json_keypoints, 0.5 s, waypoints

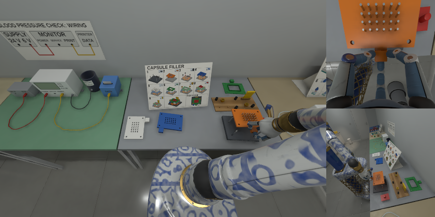R 296 -325 141, 29 -2 -96, -54 -83 -14, 22, tips 0 -22 145, 20 12 145, -11 7 142. Base. Head 0 55. Camera 12 151 750, 57 0 -82, 0 -100 0
{"arm": {"points": [262.0, -322.3, 256.0, 307.7, -307.4, 144.1, 285.0, -342.8, 138.1], "thumb": [0.0, -21.7, 145.1], "index": [19.7, 11.9, 145.4], "middle": [-11.1, 6.9, 141.7]}, "base": [0.0, 0.0, 0.000], "head": [-0.002, 0.960]}

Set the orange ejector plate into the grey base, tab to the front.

{"arm": {"points": [251.5, -324.2, 241.9, 293.7, -315.6, 129.0, 279.0, -338.5, 125.1], "thumb": [1.0, 7.4, 127.1], "index": [-12.4, -17.0, 115.4], "middle": [9.9, -3.2, 127.7]}, "base": [-0.1, -0.1, 0.000]}
